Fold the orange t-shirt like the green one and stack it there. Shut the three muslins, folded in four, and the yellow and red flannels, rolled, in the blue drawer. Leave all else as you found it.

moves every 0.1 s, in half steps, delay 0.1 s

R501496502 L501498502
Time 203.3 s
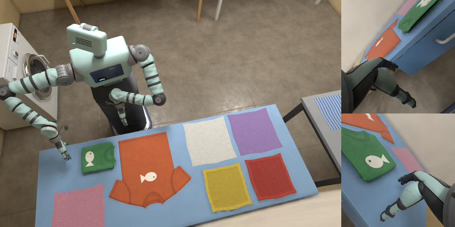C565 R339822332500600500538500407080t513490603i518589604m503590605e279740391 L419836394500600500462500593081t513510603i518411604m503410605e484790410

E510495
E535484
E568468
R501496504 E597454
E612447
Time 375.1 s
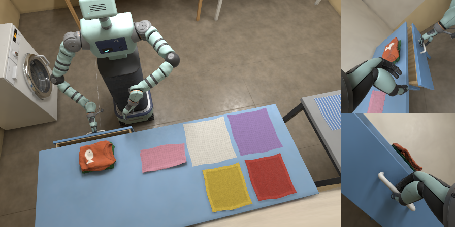C565 R365861378513579440517439423000t513533603i517546605m504545605e302802458 L435807389504600497568500574029t513481604i518439605m504439605e505743452

R496490520
R496490520
R496490518
R496490518
R496490518
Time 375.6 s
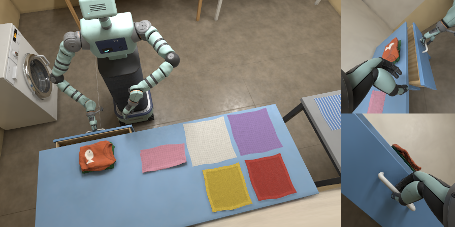C565 R364861381513579440517439423000t513533603i517546605m504545605e301802460 L435807389504600497568500574029t513481604i518439605m504439605e505743452

R496490520
R496490520
R496490518
R496490518
R496490520
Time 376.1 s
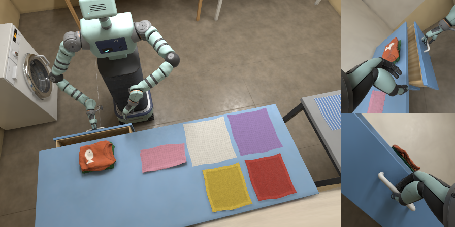C565 R364861384513579440517439423000t513533603i517546605m504545605e299802462 L435807389504600497568500574029t513481604i518439605m504439605e505743452

R496490520
R496490518
R496490518
R496490520
R496490520
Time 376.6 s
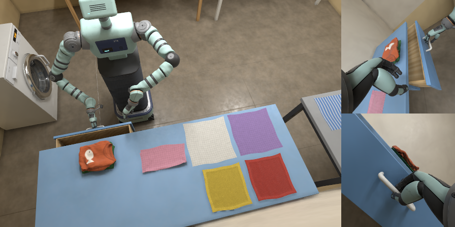C565 R363861387513579440517439423000t513533603i517546605m504545605e298802465 L435807389504600497568500574029t513481604i518439605m504439605e505743452

R496490518
R496490518
R496490518
R496490518
R496490520
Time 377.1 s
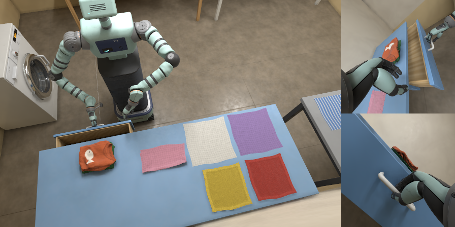C565 R362861390513579440517439423000t513533603i517546605m504545605e297802467 L435807389504600497568500574029t513481604i518439605m504439605e505743452

R496490520
R496490518
R496490518
R496490520
R496490520
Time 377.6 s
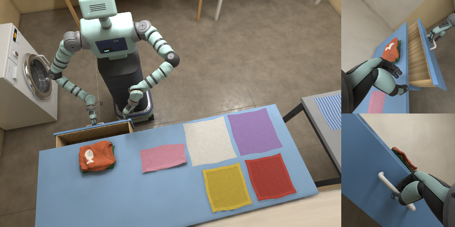C565 R362861394513579440517439423000t513533603i517546605m504545605e296802469 L435807389504600497568500574029t513481604i518439605m504439605e505743452

R496490518
R496490518
R496490518
R496490520
R496490520
